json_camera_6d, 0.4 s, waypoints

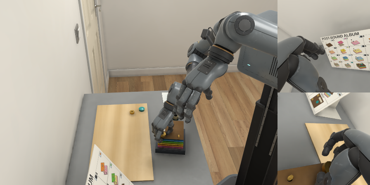R 111 203 1314, 4 81 59, -74 42 -52, 21, tips 18 21 107, 26 72 109, 6 44 75, -13 40 67. L 152 31 801, 3 82 57, 79 -37 49, 96, tips 17 13 122, 29 -106 123, 6 -107 125, -18 -107 121. Base. Camera 1858, -3 -82 -58
{"right": {"position": [0.111, 0.203, 1.314], "rotation": [0.668, 0.412, -0.620, -0.743, 0.418, -0.523], "gripper": 0.021, "thumb": [0.018, 0.021, 0.107], "index": [0.026, 0.072, 0.109], "middle": [0.006, 0.044, 0.075], "ring": [-0.013, 0.040, 0.067]}, "left": {"position": [0.152, 0.031, 0.801], "rotation": [-0.610, -0.443, 0.657, 0.792, -0.368, 0.488], "gripper": 0.096, "thumb": [0.017, 0.013, 0.122], "index": [0.029, -0.106, 0.123], "middle": [0.006, -0.107, 0.125], "ring": [-0.018, -0.107, 0.121]}, "base": [0.000, 0.000, 0.000]}

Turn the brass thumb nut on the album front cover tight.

{"right": {"position": [0.112, 0.206, 1.313], "rotation": [0.997, -0.001, -0.075, -0.060, 0.588, -0.807], "gripper": 0.019, "thumb": [0.016, 0.021, 0.108], "index": [0.026, 0.069, 0.109], "middle": [0.006, 0.044, 0.075], "ring": [-0.013, 0.040, 0.067]}, "left": {"position": [0.153, 0.032, 0.800], "rotation": [-0.610, -0.443, 0.657, 0.792, -0.369, 0.487], "gripper": 0.096, "thumb": [0.017, 0.013, 0.122], "index": [0.029, -0.106, 0.123], "middle": [0.006, -0.107, 0.125], "ring": [-0.018, -0.107, 0.121]}, "base": [0.000, 0.000, 0.002]}
